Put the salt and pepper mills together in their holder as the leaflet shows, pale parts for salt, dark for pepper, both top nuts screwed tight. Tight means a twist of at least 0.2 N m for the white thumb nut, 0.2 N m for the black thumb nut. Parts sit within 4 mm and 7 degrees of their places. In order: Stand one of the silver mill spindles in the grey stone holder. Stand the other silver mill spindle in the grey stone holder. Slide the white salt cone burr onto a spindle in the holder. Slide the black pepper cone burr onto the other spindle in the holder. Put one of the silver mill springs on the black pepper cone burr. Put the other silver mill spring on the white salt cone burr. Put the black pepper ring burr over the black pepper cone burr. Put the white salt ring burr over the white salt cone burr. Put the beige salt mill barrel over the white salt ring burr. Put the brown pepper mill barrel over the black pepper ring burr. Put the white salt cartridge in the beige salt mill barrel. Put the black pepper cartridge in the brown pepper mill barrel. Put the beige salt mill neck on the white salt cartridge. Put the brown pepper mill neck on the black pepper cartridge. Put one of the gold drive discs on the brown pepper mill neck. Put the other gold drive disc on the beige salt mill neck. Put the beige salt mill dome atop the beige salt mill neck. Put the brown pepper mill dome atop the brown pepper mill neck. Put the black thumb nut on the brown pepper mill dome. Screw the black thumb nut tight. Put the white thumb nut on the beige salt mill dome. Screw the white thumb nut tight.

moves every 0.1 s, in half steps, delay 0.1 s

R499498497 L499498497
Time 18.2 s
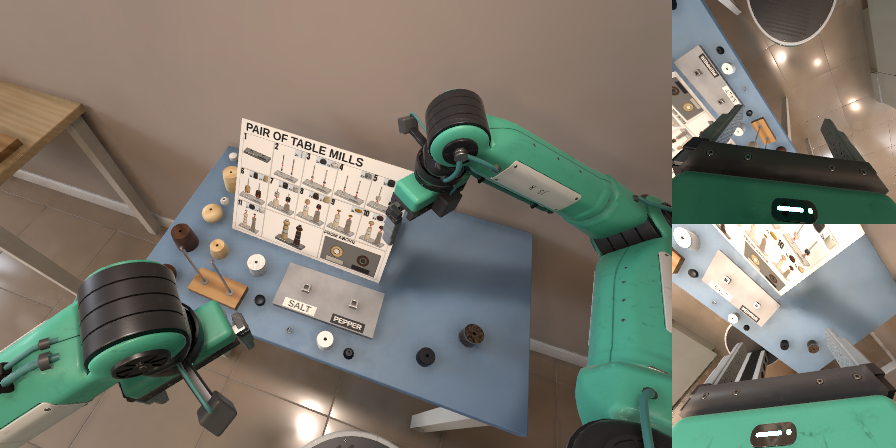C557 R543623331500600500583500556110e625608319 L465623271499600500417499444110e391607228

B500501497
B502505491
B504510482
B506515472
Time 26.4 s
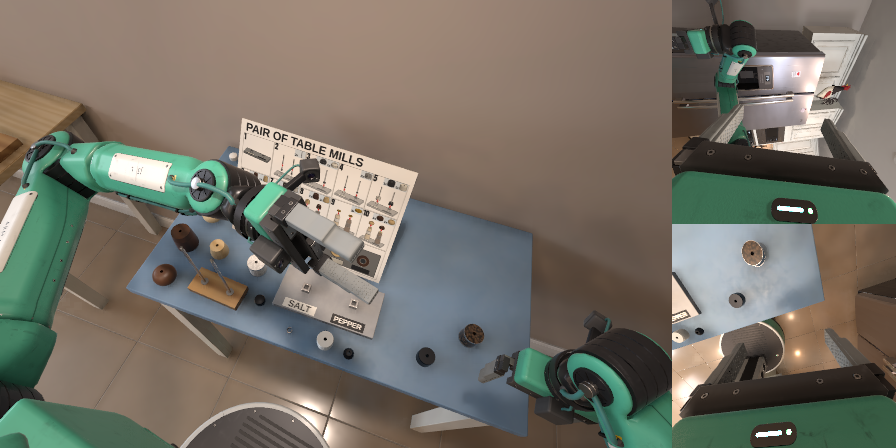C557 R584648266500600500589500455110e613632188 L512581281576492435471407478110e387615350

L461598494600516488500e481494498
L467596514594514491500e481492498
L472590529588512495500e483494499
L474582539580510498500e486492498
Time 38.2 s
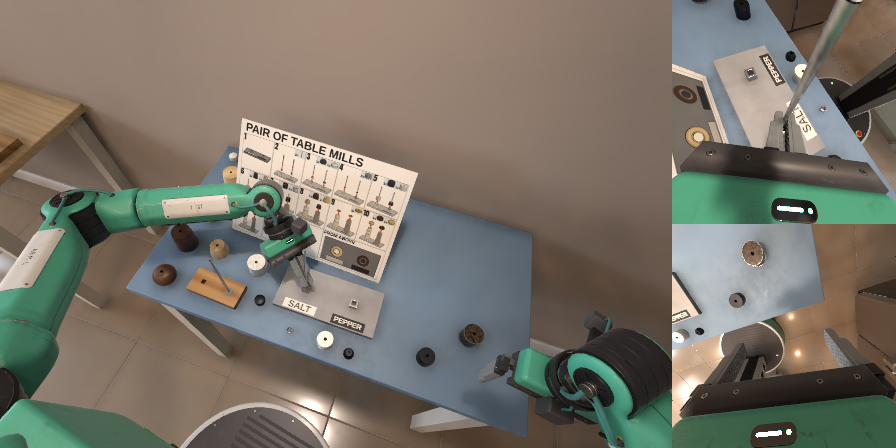C557 R584648266500600500589500455110e613632188 L495683326541571442418500442005e379646343

L495506502
hold
L497504503
L498506505
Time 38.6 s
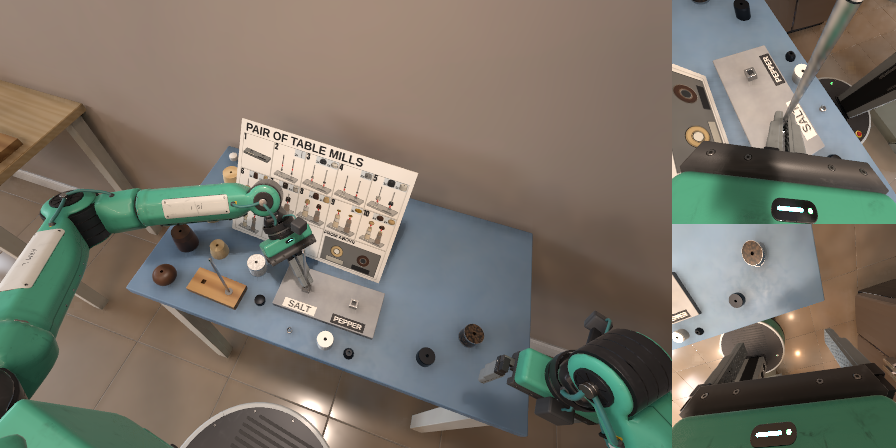C557 R584648266500600500589500455110e613632188 L494683327541571442418500442005e379646343

L499506502
hold
L498500499505498498500
L496502500507498499500
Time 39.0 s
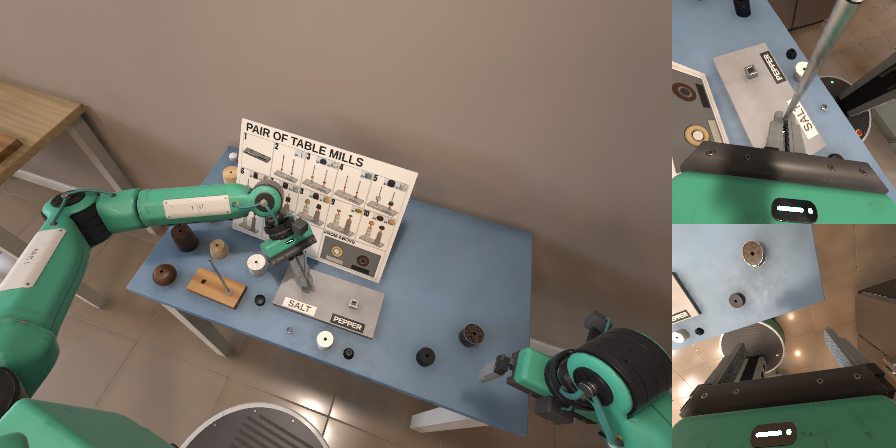C557 R584648266500600500589500455110e613632188 L495684327540571443418499442005e379646343

L497504501508498497500
L498506504510498498500
L498508504510498498500
L498506505510498498500
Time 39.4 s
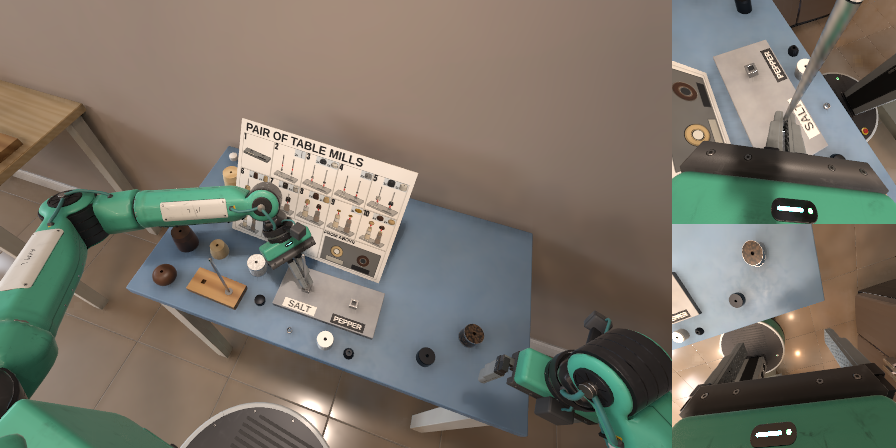C557 R584648266500600500589500455110e613632188 L494685327542574447419503441005e378646343

L499504506510498498500
L499504506509498500500
L498504505509498500500
L498504505510498498500
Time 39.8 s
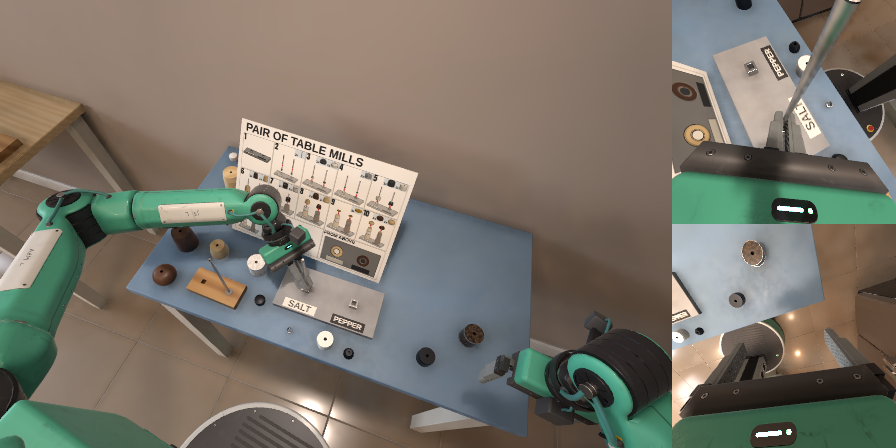C557 R584648266500600500589500455110e613632188 L494686326542576450419506441005e378646343

L498506505
L498506505507498499500
L498508504
hold
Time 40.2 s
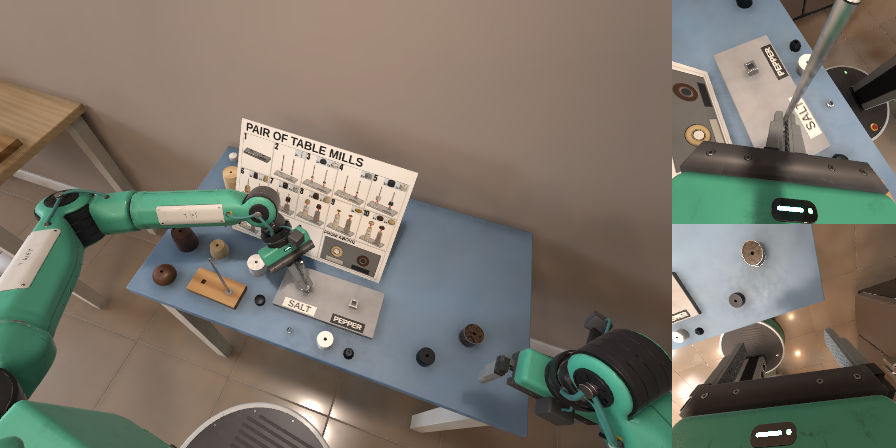C557 R584648266500600500589500455110e613632188 L494686326543577452419508441005e377645343

L497506503
L498498499500500500500
hold
hold
hold
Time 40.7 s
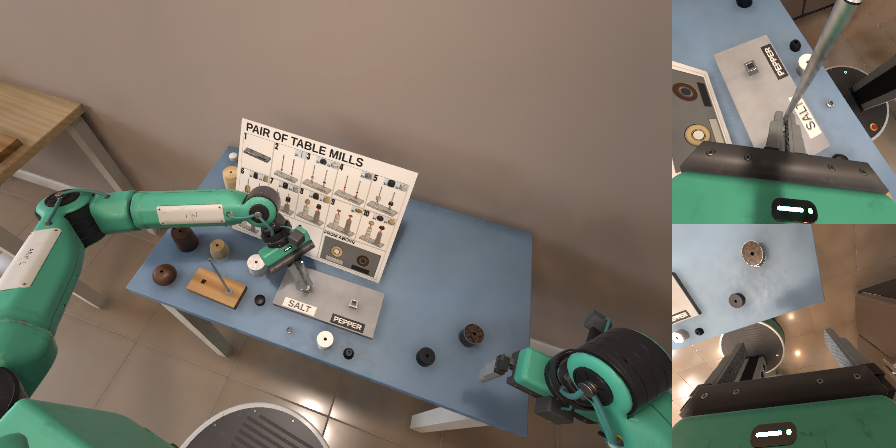C557 R584648266500600500589500455110e613632188 L494686326542577452419508441005e377645343

hold
L499498502496500498500
L498498504489502500500
L498498504487504501500
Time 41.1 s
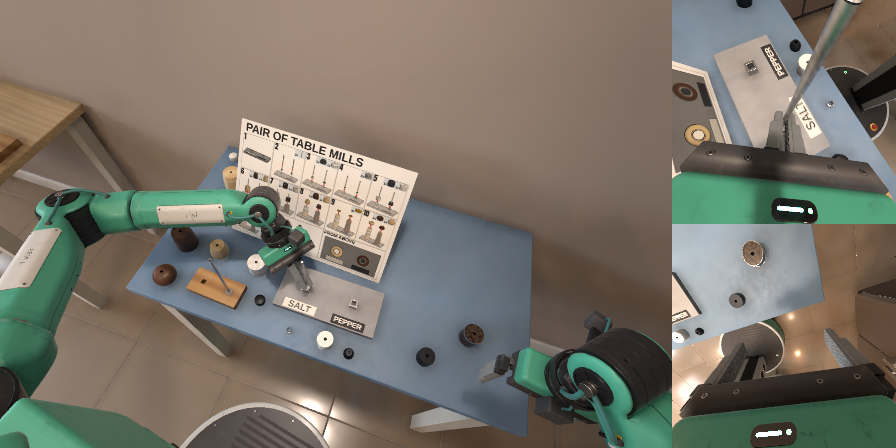C557 R584648266500600500589500455110e613632188 L494686326543576451419507441005e377645343

L498500504489504500500
L498500504491502500500
L499500502494500499500
L499500502497500501500
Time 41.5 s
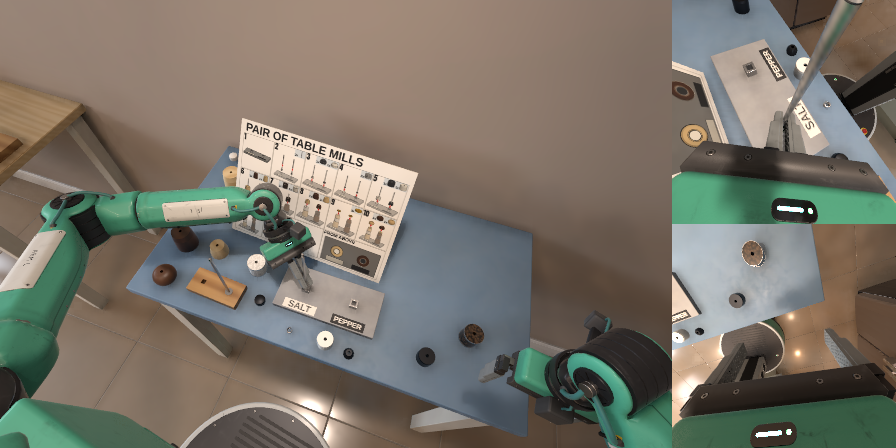C557 R584648266500600500589500455110e613632188 L494686327541571443418502443005e378647342

hold
hold
L498498499501500498526
hold
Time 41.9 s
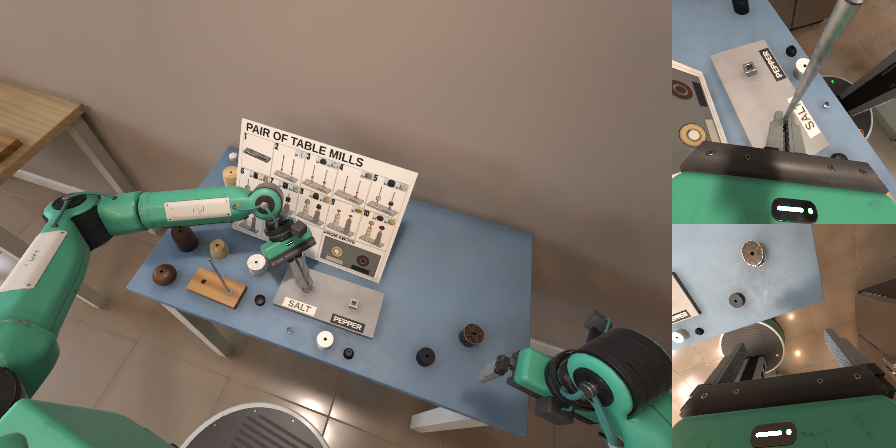C557 R584648266500600500589500455110e613632188 L494686327540571442418500443005e379648342

L498498499500500500500
hold
L497498501
L491494509
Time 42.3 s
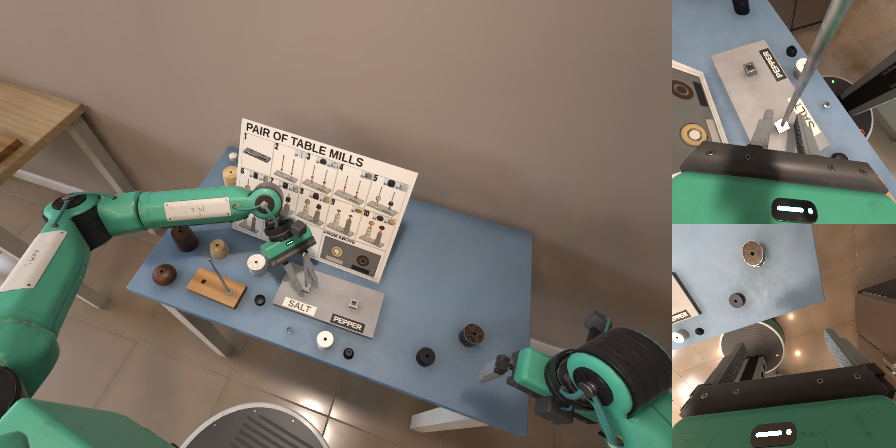C557 R584648266500600500589500455110e613632188 L494686327541571442418500443031e379648342

L481488522
L461480539
L440474550
L419476549
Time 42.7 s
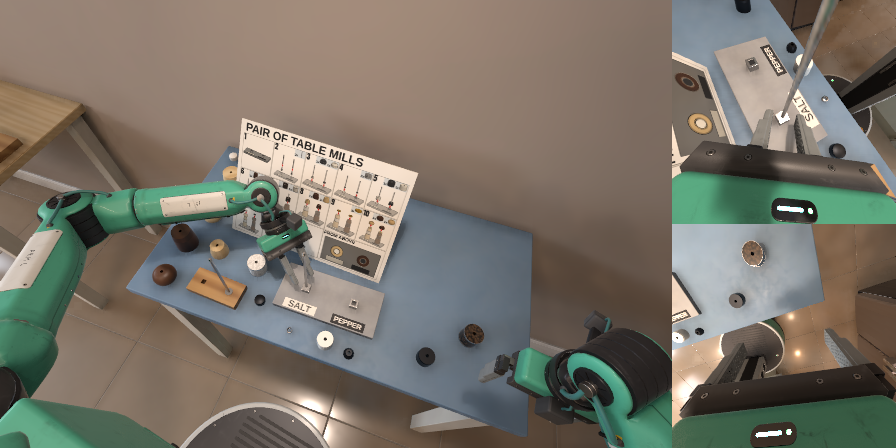C557 R584648266500600500589500455110e613632188 L491684332541571442418500443031e376646342

L405484541500502500500
L399494525
L397502509e422478469
L397514489500502500500
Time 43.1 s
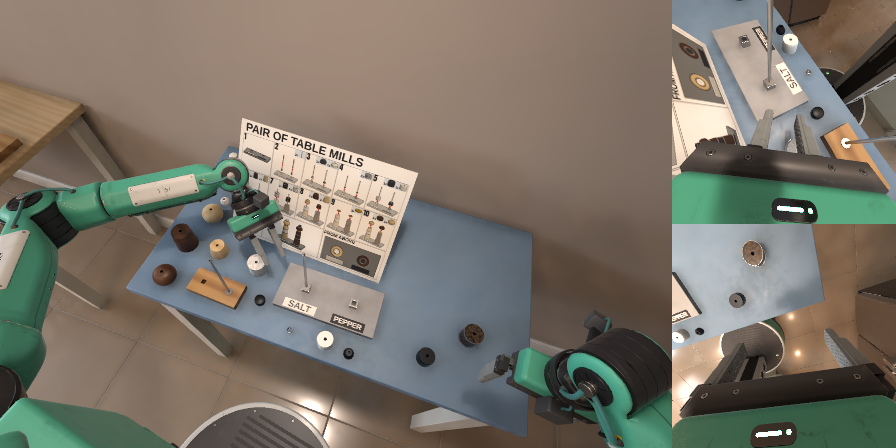C557 R584648266500600500589500455110e613632188 L472681341541571442418501443031e362642338

L401520478
L407526467
L417526465501502503500
L437522470
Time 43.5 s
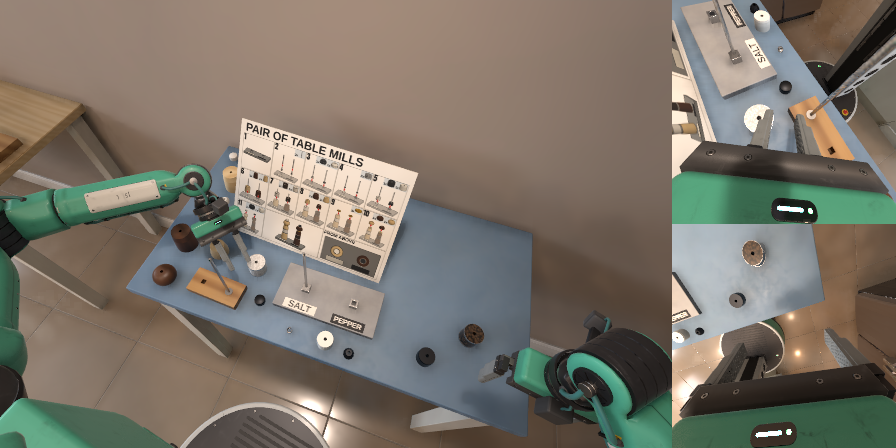C557 R584648266500600500589500455110e613632188 L452685337540570442417501444031e345638329

L461514478500502500500
L483506490
hold
hold
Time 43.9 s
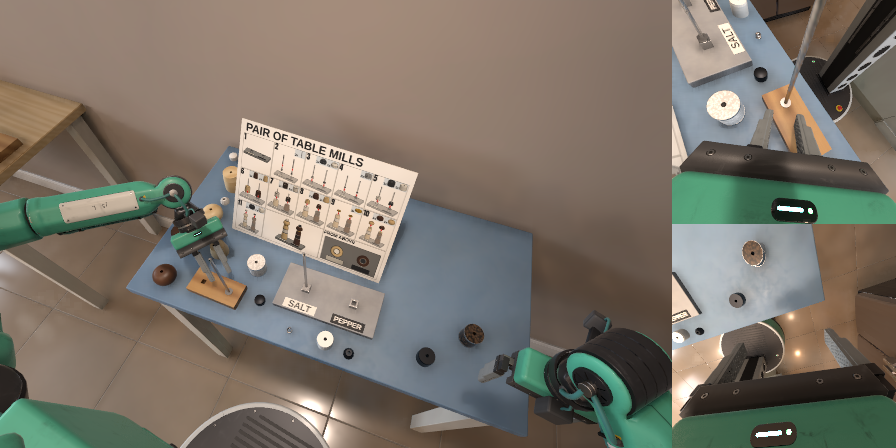C557 R584648266500600500589500455110e613632188 L443688333540571441417501445031e337636323

L499498497
L500498496
L504502491
L510504483
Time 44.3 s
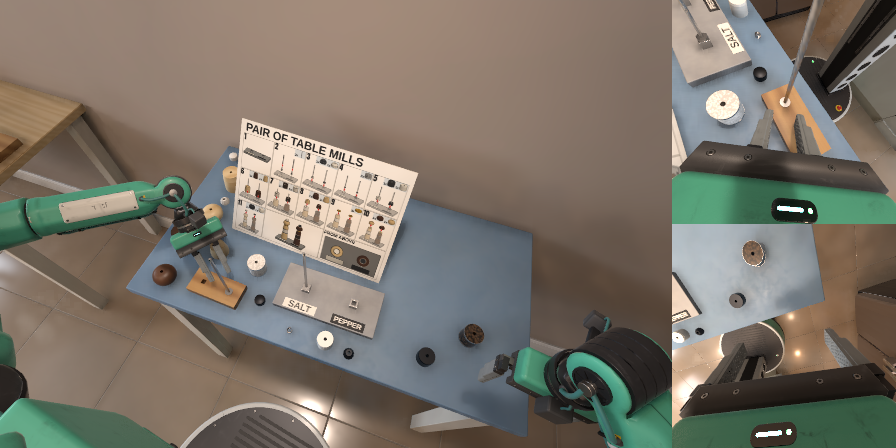C557 R584648266500600500589500455110e613632188 L443688333540571441417501445031e337636323

L518506469
L524506460
L523506464
L516502474
